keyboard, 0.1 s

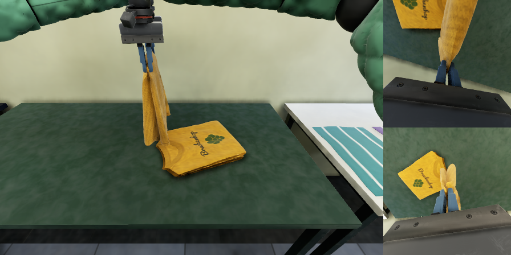R -135 167 542, 0 100 0, -99 0 -13, 6. L -167 166 758, 0 100 1, -99 0 -14, 7. Base. Head 0 35. Camera 564, 0 59 81, 100 0 0

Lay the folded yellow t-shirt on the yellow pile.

R> d1 s8 q1 x2 L> a2 s8 q1 x3
